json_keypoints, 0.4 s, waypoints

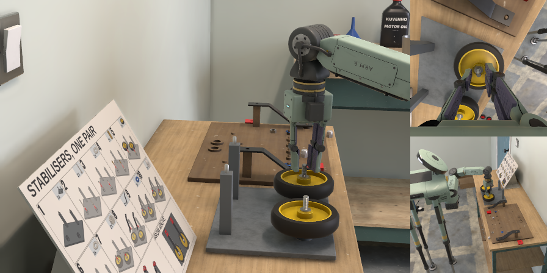R 601 129 100, 0 -1 -100, -97 -24 0, 27. Base. Camera 785 1391 551, 2 -95 -30, -100 -2 0
{"arm": {"points": [600.6, 129.5, 220.4, 624.0, 134.3, 100.4, 577.9, 122.9, 100.3]}, "base": [0.0, 0.0, 0.000]}

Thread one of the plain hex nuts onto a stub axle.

{"arm": {"points": [587.2, 72.2, 251.2, 608.8, 82.1, 131.2, 565.8, 62.0, 131.2]}, "base": [-0.1, 0.0, 0.000]}
